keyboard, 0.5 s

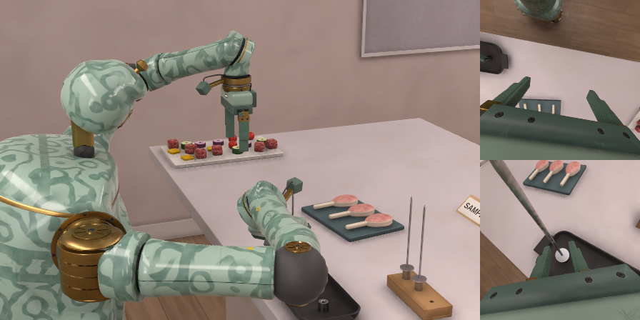R 102 664 1430, 32 69 64, 89 0 -45, 34. L -13 511 1693, 0 100 0, -27 0 96, 110. Base. Camera 734, 0 32 95, 100 1 0

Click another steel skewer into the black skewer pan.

R> r33 s56 k1 q1
